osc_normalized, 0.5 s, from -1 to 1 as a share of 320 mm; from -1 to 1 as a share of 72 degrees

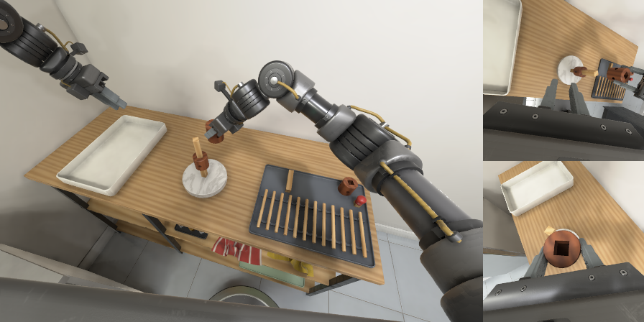R 607 140 305, 30 57 -76, 88 -47 0, 57. L 594 426 392, 27 -36 -89, -19 -93 32, 24. Base. Camera 127 7 727, 64 6 -77, 9 -100 0

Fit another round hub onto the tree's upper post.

[0.003, 0.190, -0.022, -0.003, 0.004, 0.022, 0.14, 0.000, 0.001, 0.000, 0.000, 0.000, 0.000, 0.56, 0.000, 0.000, 0.000]
